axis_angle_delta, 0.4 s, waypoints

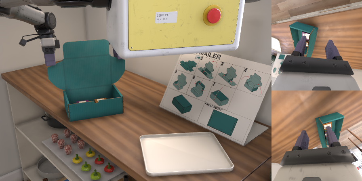R 597 12 1006, -21 -1 -98, -97 -8 21, 55. L 571 322 1008, -21 -3 -98, 97 8 -21, 59. Base. Camera -707 275 1402, 89 -23 -39, -25 -97 0

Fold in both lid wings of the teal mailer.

right position: -0.3 0.0 -1.6; rotation: -0.21 -0.97 0.11 0.1; gripper: 0.1
left position: -0.3 0.0 -1.6; rotation: 0.40 -0.62 -0.68 0.1; gripper: 0.5
base: 0.0 0.0 0.0
